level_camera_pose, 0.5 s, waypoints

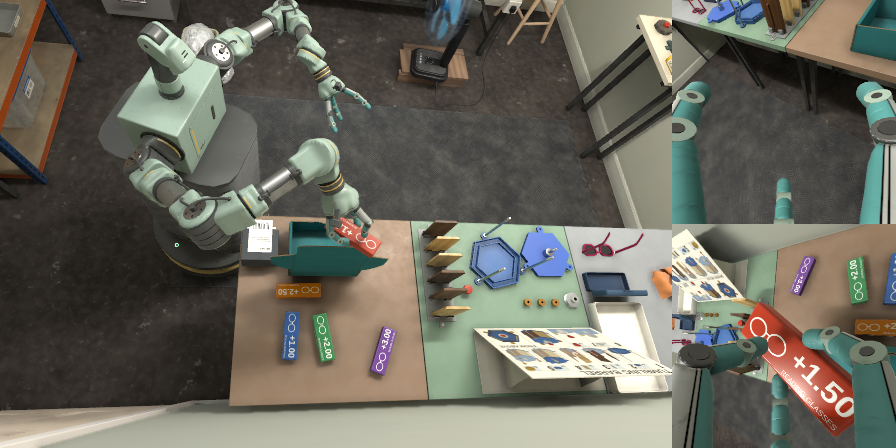R 182 909 355, 49 76 -43, -69 64 36, 44, tips 0 -26 143, 29 12 145, -30 12 145. L 200 1106 863, 60 57 -57, -58 -19 -79, 142, tips 0 82 147, 71 -41 147, -71 -41 147. Base. Camera 1304, 13 92 38, 99 -14 0
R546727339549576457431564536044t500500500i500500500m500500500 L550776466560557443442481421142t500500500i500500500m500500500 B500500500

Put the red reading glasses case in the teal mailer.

R539746364528576441450564559029i486497496m514497496
